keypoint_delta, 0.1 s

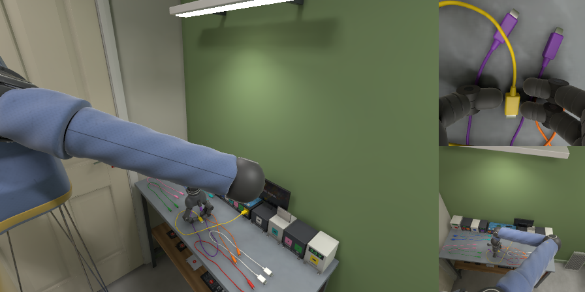R -93 811 874, 11 99 7, 84 -13 53, 21, tips 0 -22 157, 15 22 160, -15 21 160. Base. Camera 814, 1 41 91, 100 -1 0

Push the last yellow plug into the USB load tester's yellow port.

R500504500509499505495500496t500504502i500496500m500496500 B500500500
